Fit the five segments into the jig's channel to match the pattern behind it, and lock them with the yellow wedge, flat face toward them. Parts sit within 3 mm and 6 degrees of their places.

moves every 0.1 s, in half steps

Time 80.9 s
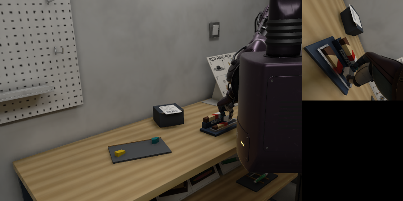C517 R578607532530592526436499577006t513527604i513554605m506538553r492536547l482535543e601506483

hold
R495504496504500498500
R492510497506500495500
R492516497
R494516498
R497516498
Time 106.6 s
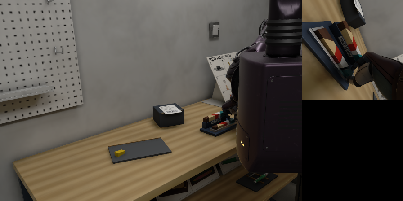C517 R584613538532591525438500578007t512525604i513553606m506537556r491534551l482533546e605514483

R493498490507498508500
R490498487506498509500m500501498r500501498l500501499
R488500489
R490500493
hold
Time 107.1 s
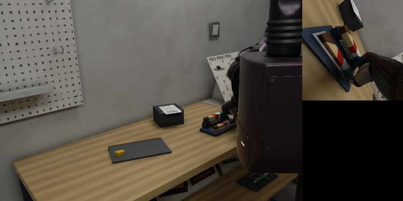C517 R583613537527592528437495577007t512526604i513552605m506538553r492535548l482534544e609516481

R497500498i502488496r500501499l500501499
hold
hold
Rt501506498i501494498
Rt500499500i500499500r500499500l500499501
Rt500498500i500502500
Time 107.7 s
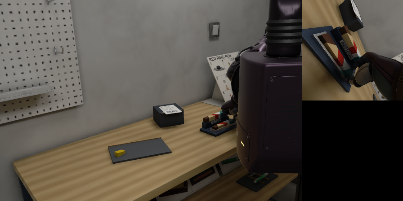C517 R583613537527592528437495577009t512524604i513553605m506538553r492535548l482534544e609516481

Rt500496500i500504500
Rt500494500i500507500m500500502r500500502l500500501
Ri500507500m500501503r500500503l501499502
Rt500498500i500504500m500498506l501499504
Ri500501500m499499506r500499505
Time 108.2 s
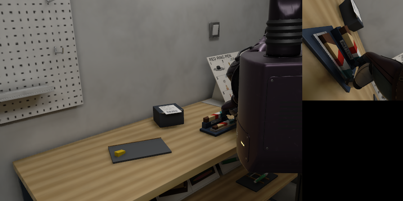C517 R583613537527592528437495577017t512519604i513560605m506537557r492534551l482533547e609516481

Rm499499506l500500503
Ri500499500r500500504l500500502
Rm500500502r500500502
Rl500500501
hold
R498496499
R498478499
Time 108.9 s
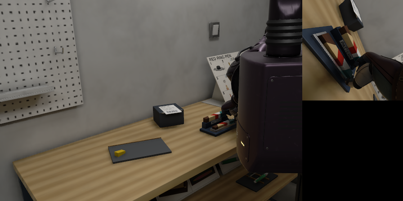C517 R583613537527592528437495577016t512519604i513560605m505536562r492534555l482533550e609516481

R497458498
R498432496e488440479
R497418498e486432472
R498414499e485430466
R498426499e488444469
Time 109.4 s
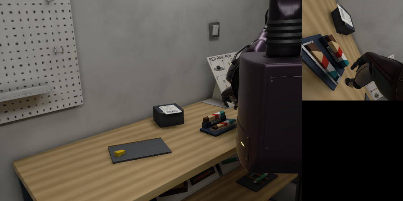C517 R583596536527592528437495577016t512519604i513560605m505536562r492534555l482533550e606502476

R498452499e492466481
Re498488493
hold
hold
hold
hold
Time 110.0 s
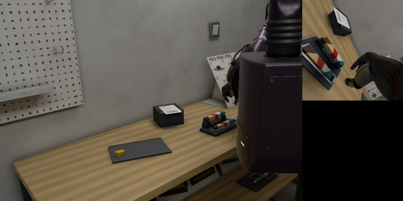C517 R583592537527592528437495577016t512519604i513560605m505536562r492534555l482533550e605498473

B503503500
B510509500
B517516500
B524523500
B530529501
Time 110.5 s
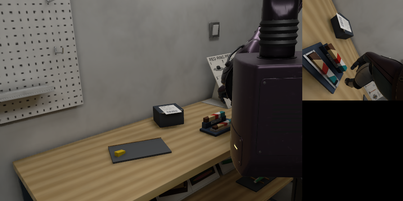C517 R576592532527592528437495577016t512519604i513560605m505536562r492534555l482533550e599497468

B537534501
B542538501
B546543500
B549547500
B551549501
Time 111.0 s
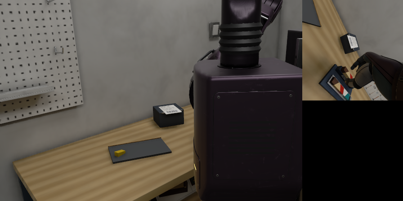C517 R552592514527592528437495577016t512519604i513560605m505536562r492534555l482533550e575498450

B553550501
B554550501
B553549500
B552548501
B549546501
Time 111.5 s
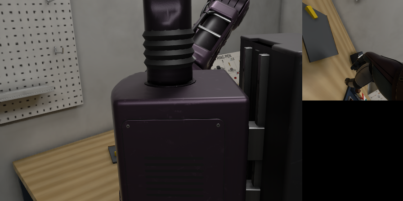C517 R522592491527592528436495577016t512519604i513560605m505536562r492534555l482533550e545498427

B546543501
B541539500
B536534500
B531529500
B524522501
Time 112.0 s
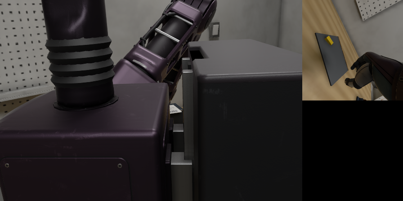C517 R500592474527592529436495577016t512519604i513560605m505536562r492534555l482533550e523498410

B518517500
B510510500
hold
hold
hold
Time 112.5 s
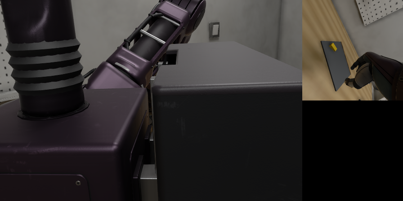C517 R494592470527592529436495577016t512519604i513560605m505536562r492534555l482533550e518498406

hold
hold
hold
hold
hold
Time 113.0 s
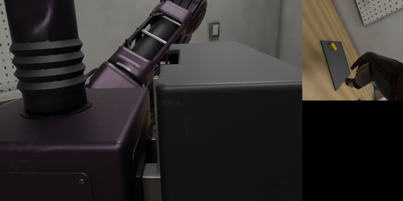C517 R495592470527592529436495577016t512519604i513560605m505536562r492534555l482533550e518498406

R483508500505496496500t501498500i500502500
R466518502510494493500
R444526505516490489500
R427528510521486486500t500499500
R408532513524482478500
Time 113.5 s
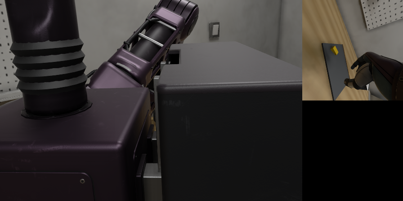C517 R486596471530587539431492572019t513517604i513562605m505537562r492534555l482533550e513502413

R396536515526480472500
R400540513525484466500
R414540511524488465500
R438538506519494472500
R459532502513496480500
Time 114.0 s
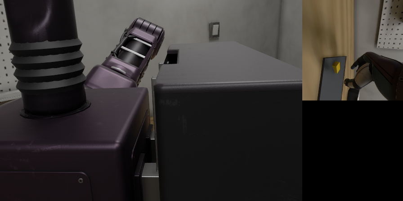C517 R466604475543570557422498562019t513517604i513562605m505537562r492534555l482533550e495514427

R480522500
R488514499504498495500
hold
hold
hold
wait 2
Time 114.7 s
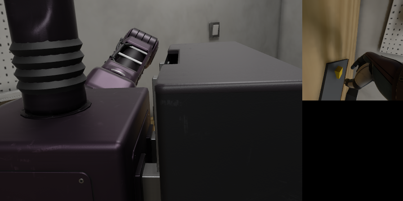C517 R463608476547564560421500561019t513517604i513562605m505537562r492534555l482533550e492519430

hold
hold
R501500498
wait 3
R501516498
R503532500
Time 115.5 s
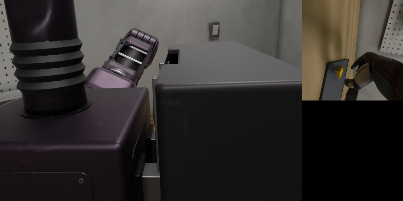C517 R463609476547564561421500561019t513517604i513562605m505537562r492534555l482533550e492520430

R501540498
R498534499
R498524499
R498514499
hold
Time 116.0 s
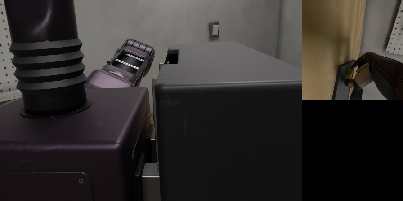C517 R463617476547564560421500561019t513517604i513562605m505537562r492534555l482533550e489526432

hold
hold
Rt500504500i500495500
hold
Rt500504500i500495500
Rt500504500i500494500
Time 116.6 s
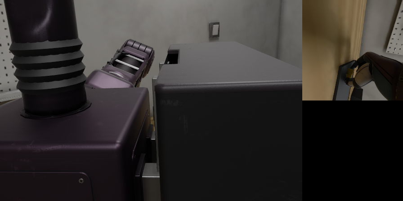C517 R463617476547564560421500561014t513521604i513557606m505537562r492534555l482533550e489526432

Ri500494500
Rt500503500i500494500
Rt499503500i500494500
Rt500501500i500497499
Rt500505499i501493498m500500499r500500499
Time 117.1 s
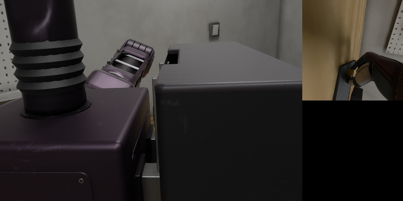C517 R463617476547564560421500561009t513523604i513552606m505537562r492534555l482533550e489526432

Rt501510497i502490496m500500497r500500497l501500498
Rt501513496i502489496
Rt501513496i502488496m500500497
Rm500500497r500500498l501500498
Rr500500498
